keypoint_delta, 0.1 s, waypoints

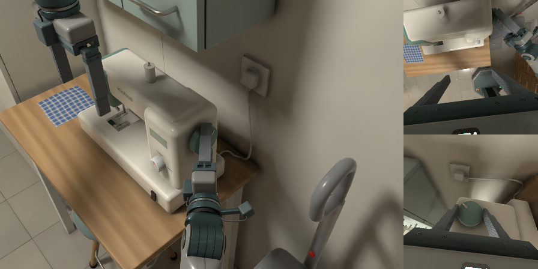R 10 622 607, 3 -3 100, 3 100 3, 74. L -231 448 573, 0 100 0, 68 0 -73, 128. Camera 847, 0 70 71, 100 0 0

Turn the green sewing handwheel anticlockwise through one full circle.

R509544509451439454512393511 L500501501
